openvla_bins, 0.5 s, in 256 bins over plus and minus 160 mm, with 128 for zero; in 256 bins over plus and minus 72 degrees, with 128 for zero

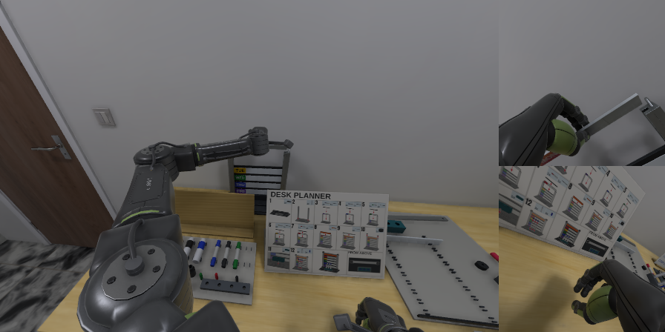R 290 415 456, 0 85 53, 46 -47 75, 11, tips 15 34 125, 24 60 125, 6 60 125, -10 40 66, -21 39 60. L 53 -93 788, 2 37 93, -5 93 -37, 0, tips 15 -40 123, 24 -53 125, 6 -53 125, -10 -43 56, -22 -41 51. Base. Head 52 32. Camera 675, 0 -85 -53

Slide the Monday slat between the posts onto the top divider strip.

128 128 128 128 128 128 30 128 128 128 128 128 128 128 128 128 128 128 128 128 128 128 128 137 133 130 128 128 0 128 128 128 128 128 128 128 128 128 128 128 128 128 128 128 128 128 128 128 128
